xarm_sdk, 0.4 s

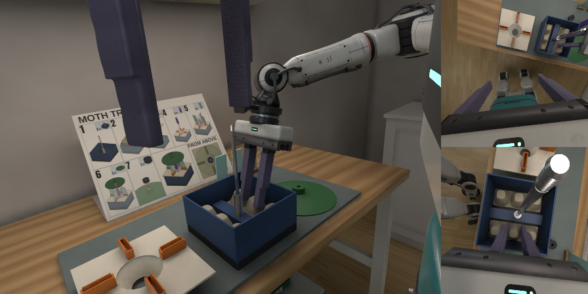R 405 -314 73, 10 28 -96, 94 -34 0, 32. L 303 -35 328, 0 0 -100, 0 -100 0, 128. Camera 169 149 364, 52 -80 -30, -85 -52 -10
right.set_servo_cartesian([405.0, -314.4, 73.2, -180.0, -17.1, 70.4])
right.set_gripper_position(215)
left.set_servo_cartesian([303.3, -34.8, 328.4, 179.9, 0.0, 0.1])
left.set_gripper_position(850)

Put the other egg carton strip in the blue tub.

right.set_servo_cartesian([405.0, -314.4, 72.2, -179.9, -17.1, 70.4])
right.set_gripper_position(248)
left.set_servo_cartesian([303.3, -34.9, 328.4, 179.9, 0.0, 0.1])
